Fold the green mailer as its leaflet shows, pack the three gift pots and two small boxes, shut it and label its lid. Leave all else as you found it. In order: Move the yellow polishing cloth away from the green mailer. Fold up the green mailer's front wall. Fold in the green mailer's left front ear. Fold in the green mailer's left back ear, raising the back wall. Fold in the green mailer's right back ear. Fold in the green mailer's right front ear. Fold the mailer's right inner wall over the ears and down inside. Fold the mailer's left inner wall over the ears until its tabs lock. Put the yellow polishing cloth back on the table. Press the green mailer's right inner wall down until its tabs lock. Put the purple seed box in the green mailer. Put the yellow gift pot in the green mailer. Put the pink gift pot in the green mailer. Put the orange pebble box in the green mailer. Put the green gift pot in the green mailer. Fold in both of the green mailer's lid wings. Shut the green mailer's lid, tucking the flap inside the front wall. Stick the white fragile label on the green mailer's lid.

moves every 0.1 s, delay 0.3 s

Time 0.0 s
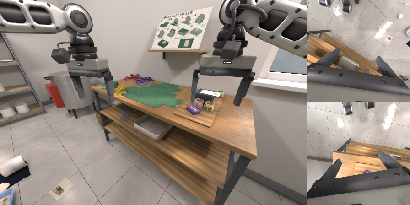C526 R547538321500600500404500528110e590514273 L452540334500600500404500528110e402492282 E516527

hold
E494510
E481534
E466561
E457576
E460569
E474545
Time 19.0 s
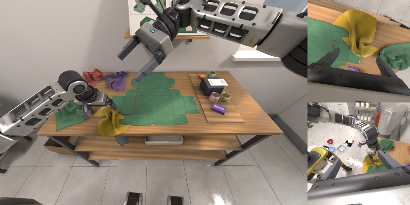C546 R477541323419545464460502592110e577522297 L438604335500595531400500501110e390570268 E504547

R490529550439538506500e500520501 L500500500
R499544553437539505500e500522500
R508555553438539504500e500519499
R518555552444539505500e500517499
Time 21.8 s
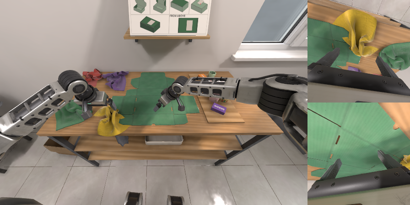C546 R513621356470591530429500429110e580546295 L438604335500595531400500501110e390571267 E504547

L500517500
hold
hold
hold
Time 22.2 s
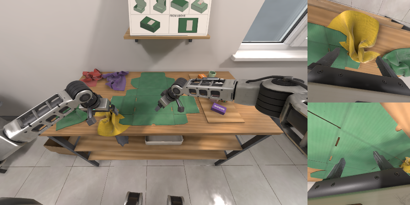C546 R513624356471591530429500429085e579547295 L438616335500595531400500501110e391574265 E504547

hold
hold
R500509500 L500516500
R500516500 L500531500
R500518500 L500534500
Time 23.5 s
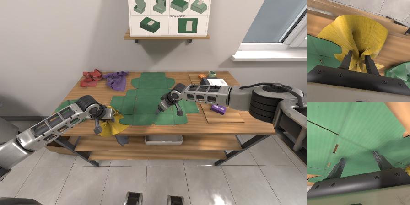C546 R513631357470591530429500429085e577552295 L438630336500595531400500501014e393578262 E504547

L480478501
L476479501
L477479501499500500495
L478477501
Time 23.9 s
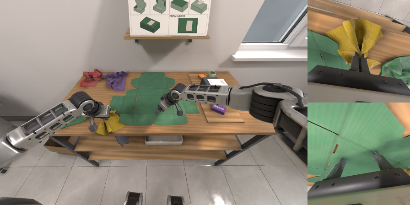C546 R513631357470591530429500429085e577552295 L433622336500595532400500501003e388572261 E504547

L482472502
L488462503
L495453504
L500449504
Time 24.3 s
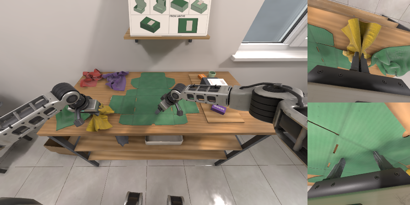C546 R513631357470591530429500429085e577552295 L424612336500595531400500501003e383565260 E504547

L503449504
L504449505
L503453505e503484520
L501469503
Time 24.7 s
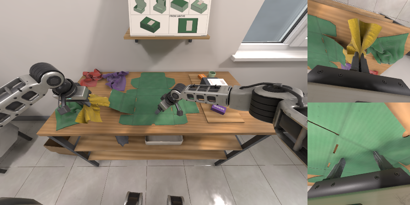C546 R513631357470591530429500429085e577552295 L422592337500595531400500501003e382559265 E504547

hold
R505512501500502498500
hold
R504510500
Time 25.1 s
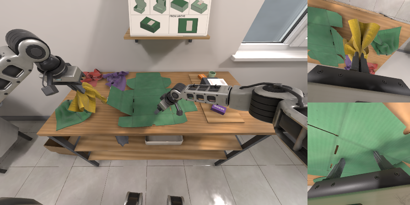C546 R512630356468590529430499428086e577552295 L424577338501595530400500502003e383555270 E504547

hold
L501502502
L501503503
L501503503
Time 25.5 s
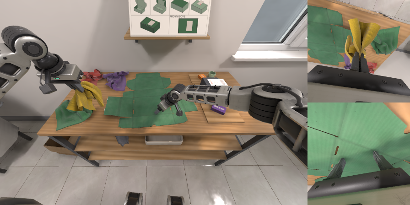C546 R513631357469590531429500429084e577552295 L423576338500595531400500501003e383555270 E504547

hold
hold
hold
hold
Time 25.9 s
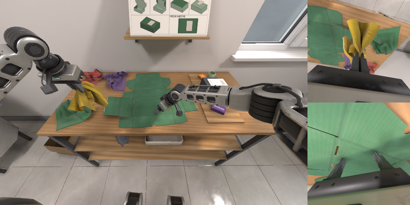C546 R513631357469590531429500429084e577552295 L424577339500595531400500501003e383556271 E504547

hold
hold
hold
hold
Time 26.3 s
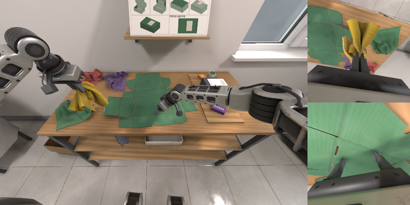C546 R513631357469590531429500429084e577552295 L424577339500595531400500501003e383556271 E504547

hold
hold
hold
hold
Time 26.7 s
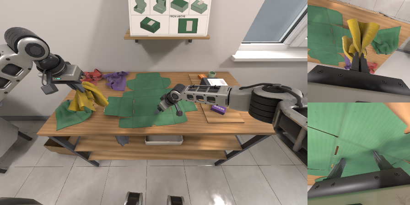C546 R513631357469590531429500429084e577552295 L424577339500595531400500501003e383556271 E504547

hold
R505509494
R506508489499502499500e506498499
R507508482e510496498
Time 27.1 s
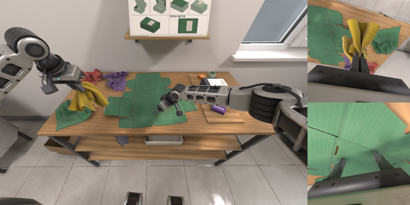C546 R513631357469590531429500429084e577552295 L424577339500595531400500501003e383556271 E504547

R507508477498502499500
R506508472498503498500
R507508467498503498500
R507508465498503499500
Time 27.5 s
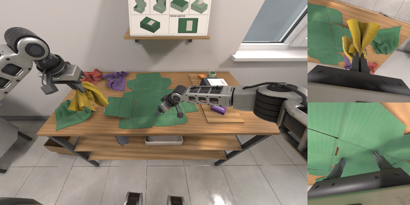C546 R514631353469590532428500431085e582550293 L423577339500595531400500501003e383556270 E504547

R508507465499503499500
R507507465498503499500
R507507467498503499500e513503492
R505507477
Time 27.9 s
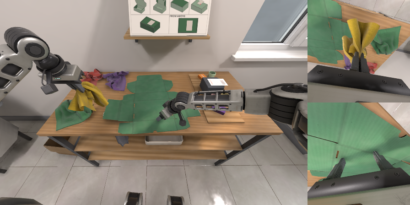C546 R516631341471590533425500434085e589550290 L423577339500595531400500501003e383555270 E504547

hold
hold
hold
R502507491498501499500
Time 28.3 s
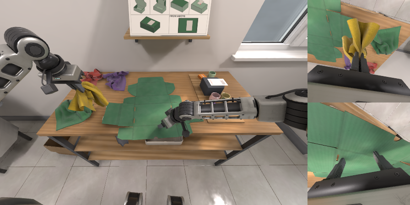C546 R518631331472590535422500437085e593550288 L423577338500595531400500501003e383555270 E504547

R503508485498502499500
R504508478498504499500
R505508475498505499500
R504508482498503499500
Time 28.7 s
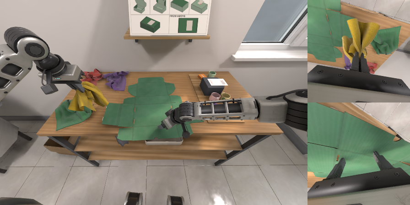C546 R518631329473590535421500438085e594551287 L424577338500595531400500501003e383555270 E504547

R502508490
hold
hold
hold
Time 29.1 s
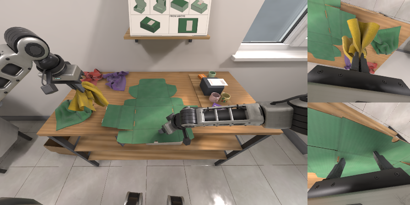C546 R518631324474590536419500442085e596552285 L424577339500595531400500501003e383555270 E504547

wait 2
R503495492499497497500 L494508519
R503484488502492494475 L487516537
R502480490507484490500e501482505 L483519546
R502486488510477487500e498483506 L483519546
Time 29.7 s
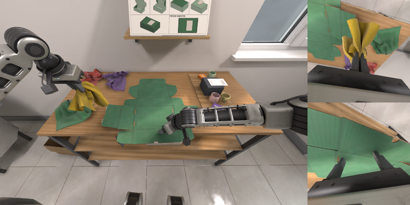C546 R519630322475590535420501441085e596552285 L423578341500595531400500501003e384556272 E504547

R501491487512473485500e496484507 L484519545
R501494487513472485500 L484519545
R500494487513473485500 L483520545
R500494487512473485500 L484523543
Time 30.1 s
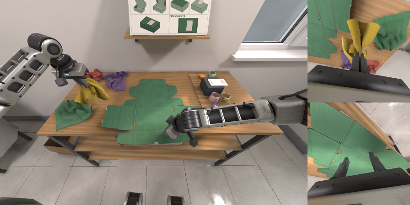C546 R520623316480589542448527419060e596545287 L415588363501595530400500501003e392558281 E504547

R500494487512473484500 L488531533
R501496486513475485500e490491507 L493541521
R501505480515485491500e494514501 L496548510
R501514476517495498496e500544489 L499549503
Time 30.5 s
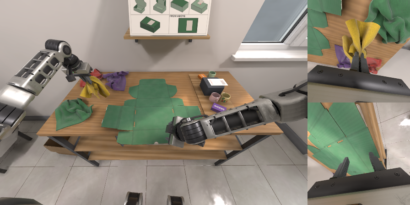C546 R520621311482585550492550414060e593541289 L410599379500595530400500501003e402558291 E504547

R501523481517500501500e505558480 L500543500
R500526492516501501500e503556475 L500535500
R499524507514501501500e502541479 L499531499
R499518519511500501500e499521489 L500527500500500500540
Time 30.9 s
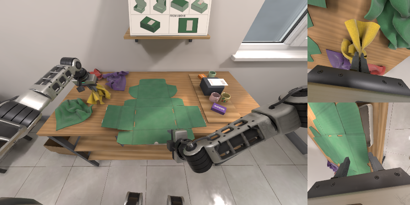C546 R520626303481573565502567426056e593554286 L409617380500595531400500501003e407563291 E504547

R499510527507500500500 L500517500500500500540
R499504527503500500500 L500506500500500500530
R499498516
R500493502500500500484 L500497500
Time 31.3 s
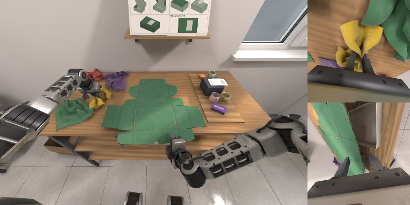C546 R520634310481562576502578438056e592565281 L409627380500595531400500501043e410566292 E504547

R500489496 L500480500
R500486498501500500478 L500461500
R500484501 L500452500
R501486504500500500490e503489504 L500456500
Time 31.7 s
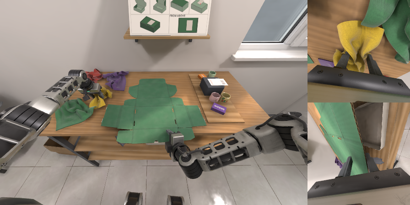C546 R519630313481561577502579438027e593564282 L409622380500595531400500501050e409565291 E504547

R500491504499500500490 L500473500
R500497501499500500492 L500491500
R499500500499500501493
R500502499499500501495
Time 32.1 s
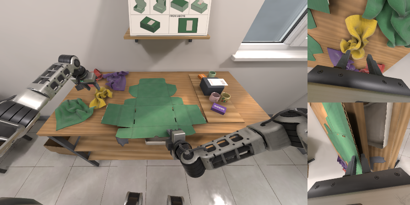C546 R520626314481560578502579439014e594560283 L409607380500595531400500501050e405561291 E504547

R500501499499500500495
hold
hold
hold
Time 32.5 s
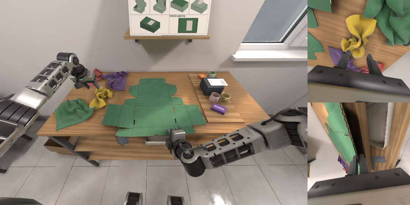C546 R519625314481559578502580440006e594561283 L409607380500595531400500501050e405561291 E504547

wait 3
L500499499
L499498498
hold
hold
R500501500
hold
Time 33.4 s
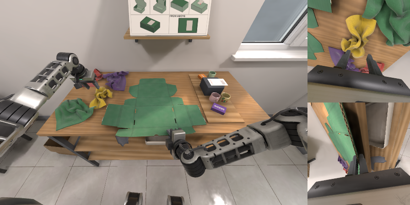C546 R520625314481559578502580440006e594560283 L409607380500595531400500501050e404561291 E504547

R500500498493500500500 L507499489500502499500
R500498495483501499500 L519498468499506499500
R500496491476501499500 L527497451498508498460
R499495489472501499500e503469510 L531496445497509497460e472506465
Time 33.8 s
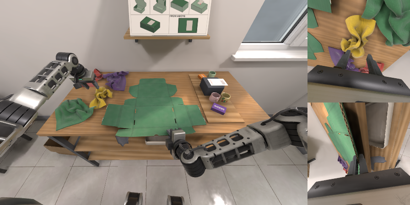C546 R519625314481562576502578437006e594560283 L410606378501595531400500502050e403561289 E504547

R500495488471501499500e501467511 L533496443496509497460e474501467
R499496488471501499490e500469510 L533497442496509497483
R500497489471501500500 L533497442496509497500
R500499489470501499500 L533496442496509497500
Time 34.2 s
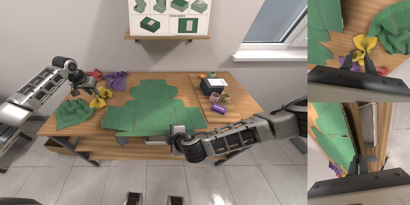C546 R519624311482582554501555416006e595548287 L420605359506596528401503513010e391565275 E504547

R500500490470502499500 L533496442496510497500
R500500490471502499500 L533496442496510497500
R500500491475501500500 L533497441496509497500
R500500495485501500500 L532498441496510497500
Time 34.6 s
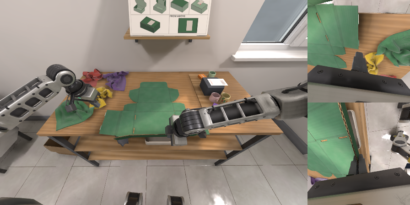C546 R519622307483597517500518402003e594539290 L434603334513597522404507525000e384563264 E504547

L528506443497512496500
L521523447497516495500
L517536459497516496500
L518539483498509498500
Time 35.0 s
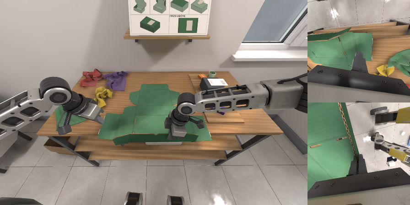C546 R519621304483598490499490400003e592539291 L447602309519597515409512539000e379560256 E504547

L519534506
L514524523
L510514533
L511506539
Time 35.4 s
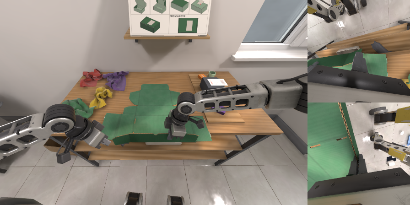C546 R519621304483598491499490400003e592539291 L455617296526596509417517553000e382567252 E504547

L518502538
L527500532
L535501522
L543501509
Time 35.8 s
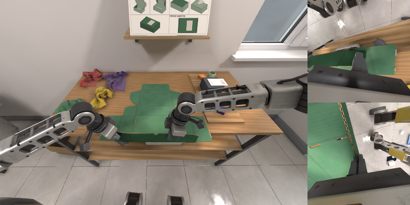C546 R519621305482598491497490401003e593539290 L462622312525596508417517553000e392576262 E504547

R497501497498497501500 L547504493
L541504478
L532505473
R491500499 L523503480499501497500
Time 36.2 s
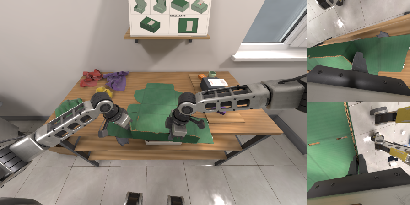C546 R520621305484598492496491400005e593539290 L474622317524597508417516553000e405583271 E504547

L508492495
L490468510499498499500
L477450518499496498500
L466450522498495495500
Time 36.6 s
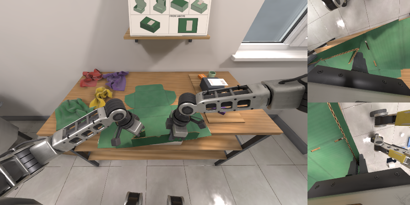C546 R519621304483598490500490400003e592539291 L484622310526596508417517554000e409586271 E504547

L457461525497493491500
L449475527495492487500
L451488531492491483540
L463499536485489479540
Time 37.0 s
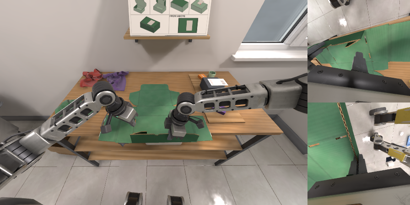C546 R519621304483598490500490400003e592539291 L473604318530595508416523548000e400577274 E504547

R500495500501501500500 L476506539480487476540
R500483499504501500500 L483508540480486475525
R500472499508500500500e507479498 L484507539482485475500
R500466498509500500500 L484506538484484474500
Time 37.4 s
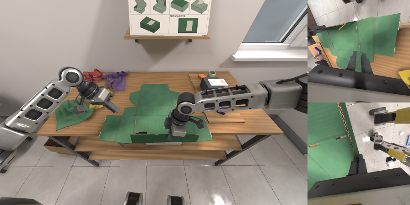C546 R519621304483598491499491400003e592539290 L455601334558581496422557525040e396574272 E504547

R500464498509500500500 L485507536487484475500
R500465498509500500500 L488517529491486481500
R500466499509500500500 L491528521494489487500
R500474499506499500500 L494528514497492491500
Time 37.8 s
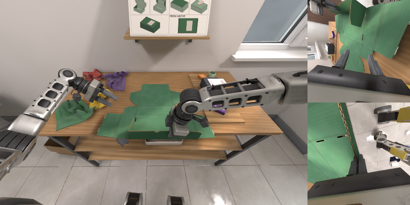C546 R519607303483598504498504400003e596530289 L448603351585552496448585492055e405575281 E504547

R500487499503499500500 L498515507
L500505502
hold
L500501499499500501500
